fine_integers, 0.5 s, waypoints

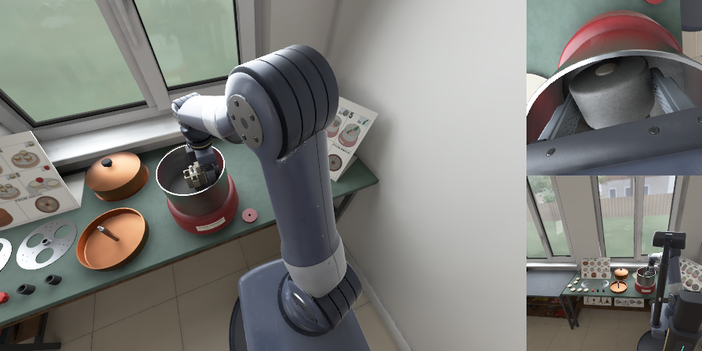R 464 202 195, 0 1 -100, -99 -15 0, 80. Base. Camera 14 136 719, 59 -15 -79, -24 -97 0
46352,20210,19472,-23769,20483,100,7978,0,0,0

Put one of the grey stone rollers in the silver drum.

46408,20221,16701,-23765,20482,95,6671,0,0,0
